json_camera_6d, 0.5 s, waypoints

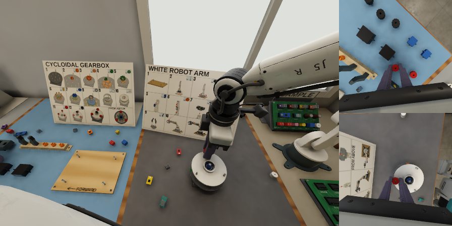R 131 132 441, 0 72 69, -21 67 -71, 24. L -685 187 495, 0 73 69, -71 49 -51, 24. Base. Head 18 44. Camera 492, 0 -72 -69
{"right": {"position": [0.131, 0.132, 0.441], "rotation": [0.978, 0.146, -0.152, -0.211, 0.674, -0.708], "gripper": 0.024}, "left": {"position": [-0.685, 0.187, 0.495], "rotation": [0.708, 0.483, -0.514, -0.706, 0.488, -0.513], "gripper": 0.024}, "base": [0.000, 0.000, 0.000], "head": [0.313, 0.760]}

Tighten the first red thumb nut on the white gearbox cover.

{"right": {"position": [0.131, 0.131, 0.439], "rotation": [0.991, 0.092, -0.094, -0.131, 0.683, -0.718], "gripper": 0.039}, "left": {"position": [-0.684, 0.170, 0.478], "rotation": [0.708, 0.484, -0.514, -0.706, 0.488, -0.513], "gripper": 0.001}, "base": [0.000, 0.000, 0.000], "head": [0.311, 0.760]}
